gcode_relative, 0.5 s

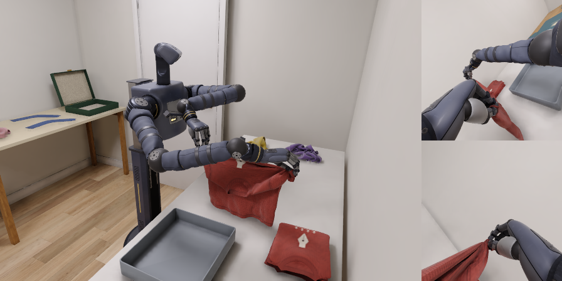R 781 -230 282, 50 29 -81, 71 40 58, 0, tips 18 57 121, 21 71 126, 3 62 125, -13 62 122, -27 64 109. L 379 -195 279, 31 -18 -93, -81 46 -36, 0, tips 13 -42 124, 21 -51 126, 2 -49 126, -13 -47 122, -28 -49 109. Base. Camera 939 -1148 742, -43 82 -36, 88 47 2

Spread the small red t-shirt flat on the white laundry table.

T1 G91 G1 X-1.0 Y42.8 Z-36.8 A0.1 B0.2 C0.9 S0.0
T2 G91 G1 X-0.5 Y40.2 Z-37.3 A0.5 B1.1 C3.2 S0.0
